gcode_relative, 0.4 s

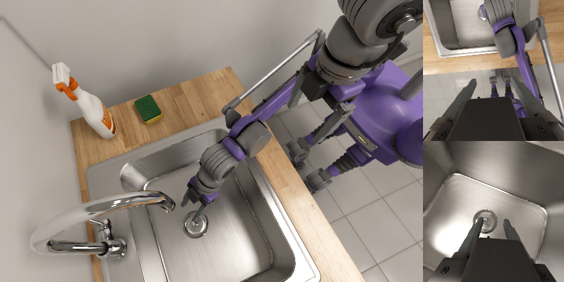R 748 68 847, 49 16 -86, 31 -95 0, 46. L 455 60 1173, 0 0 -100, 0 -100 0, 80. Camera 709 211 1560, -14 -42 -89, -92 39 -4

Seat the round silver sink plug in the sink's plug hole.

T1 G91 G1 X-4.6 Y-42.9 Z62.6
